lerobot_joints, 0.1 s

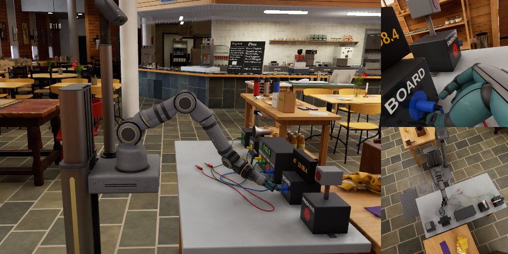R joints 7 52 2 95 52 -43 43, 648 -150 51, 87 0 -50, -1 -100 0, 15, tips 13 20 104, 13 59 105, 5 37 62. Torso joints 525. Base. Camera 208 -1354 588, 7 97 -23, 100 -7 2
{"j1.pos": 7.2, "j2.pos": 52.3, "j3.pos": 1.5, "j4.pos": 95.3, "j5.pos": 51.6, "j6.pos": -42.9, "j7.pos": 42.8, "grip.pos": 19, "thumb_x.pos": 12.7, "thumb_y.pos": 20.0, "thumb_z.pos": 104.3, "index_x.pos": 12.9, "index_y.pos": 59.0, "index_z.pos": 105.2, "middle_x.pos": 5.5, "middle_y.pos": 36.6, "middle_z.pos": 62.0, "t1.pos": 525.1, "forward.pos": 0.0, "left.pos": 0.0, "turn_left.pos": 0.0}

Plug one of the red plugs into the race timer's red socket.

{"j1.pos": 7.6, "j2.pos": 47.3, "j3.pos": 1.5, "j4.pos": 101.0, "j5.pos": 50.1, "j6.pos": -43.0, "j7.pos": 43.9, "grip.pos": 19, "thumb_x.pos": 12.6, "thumb_y.pos": 19.2, "thumb_z.pos": 104.5, "index_x.pos": 12.7, "index_y.pos": 59.0, "index_z.pos": 105.3, "middle_x.pos": 5.5, "middle_y.pos": 36.5, "middle_z.pos": 62.6, "t1.pos": 525.2, "forward.pos": 0.1, "left.pos": 0.0, "turn_left.pos": 0.0}
